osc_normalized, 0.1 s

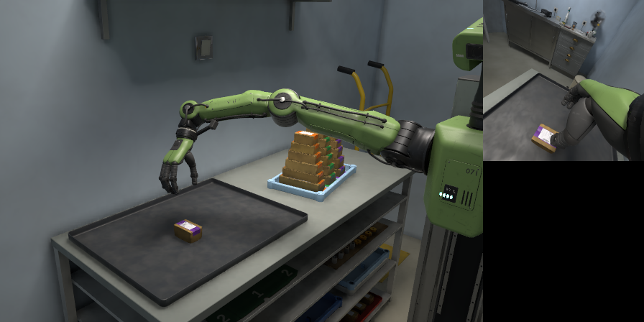R 429 -651 938, -6 21 -98, 99 15 -3, 64, tips 15 7 124, 21 86 125, 4 86 125, -13 86 122. Base. Camera 1116 297 1438, -65 -68 -34, -72 69 2

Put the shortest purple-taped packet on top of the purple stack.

[-0.001, 0.003, -0.118, -0.030, -0.015, -0.004, -0.35, 0.000, 0.000, 0.000, 0.000, 0.000, 0.000, 0.000, 0.000, 0.000, 0.000, 0.000, 0.000, 0.000, 0.000, 0.000]
